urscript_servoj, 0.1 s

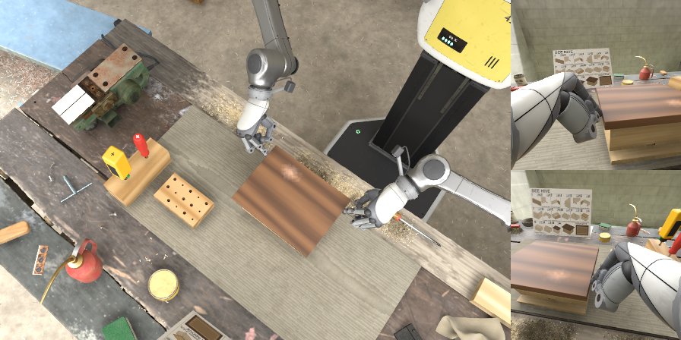R joints 17 76 -50 126 23 -34 97, 545 -284 957, 7 54 -84, 99 -16 -1, 0, tips 23 48 86, 18 55 135, 7 47 81, -11 43 71. L joints 37 37 -78 118 -21 -66 121, 553 -13 952, 33 -54 -77, -94 -17 -29, 0, tips 22 -47 87, 19 -49 133, 6 -47 81, -11 -43 72. Torso joints 815. Base. Camera 997 4 2055, -33 -23 -92, -61 79 2
servoj([0.3012, 1.3204, -0.8671, 2.1914, 0.4056, -0.5926, 1.6934]) # right
rq_move(255) # right
set_thumb([0.023, 0.048, 0.086]) # right
set_index([0.018, 0.055, 0.135]) # right
set_middle([0.007, 0.047, 0.081]) # right
set_ring([-0.011, 0.043, 0.071]) # right
servoj([0.6386, 0.6495, -1.3548, 2.0621, -0.3610, -1.1437, 2.1113]) # left
rq_move(255) # left
set_thumb([0.022, -0.047, 0.087]) # left
set_index([0.019, -0.049, 0.133]) # left
set_middle([0.006, -0.047, 0.081]) # left
set_ring([-0.011, -0.043, 0.072]) # left
set_torso([0.815])
set_base([0.000, 0.000, 0.0000])

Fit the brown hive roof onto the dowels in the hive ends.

servoj([0.2986, 1.3279, -0.8673, 2.1899, 0.4175, -0.5579, 1.6851]) # right
set_thumb([0.023, 0.048, 0.087]) # right
set_index([0.018, 0.052, 0.134]) # right
set_ring([-0.011, 0.043, 0.072]) # right
servoj([0.6435, 0.6583, -1.3629, 2.0649, -0.3671, -1.1273, 2.1291]) # left
set_thumb([0.023, -0.048, 0.087]) # left
set_index([0.018, -0.047, 0.133]) # left
set_base([0.000, 0.000, -0.0002])
